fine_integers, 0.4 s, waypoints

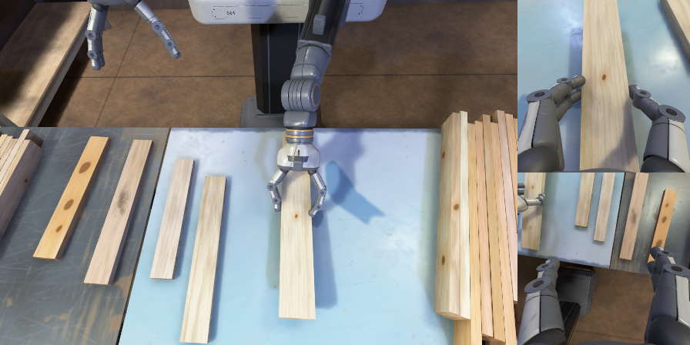R 513 -300 289, 40 6 -91, 20 -98 3, 126, tips 0 -75 146, 12 74 147, -12 74 147. L 724 25 47, 73 0 -68, -10 -99 -10, 61, tips 0 43 145, 12 -34 147, -12 -38 147. Camera 961 -24 637, -48 -6 -87, -4 100 -5
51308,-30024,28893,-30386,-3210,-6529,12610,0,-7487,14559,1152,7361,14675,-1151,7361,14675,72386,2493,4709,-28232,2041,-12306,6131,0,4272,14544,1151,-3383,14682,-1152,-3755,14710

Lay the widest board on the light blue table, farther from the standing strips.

51305,-30023,28894,-30386,-3211,-6548,12610,0,-7487,14560,1151,7360,14675,-1151,7360,14675,70954,1619,2083,-28261,1949,-12225,4622,0,3613,14524,1152,-3086,14648,-1152,-3056,14674
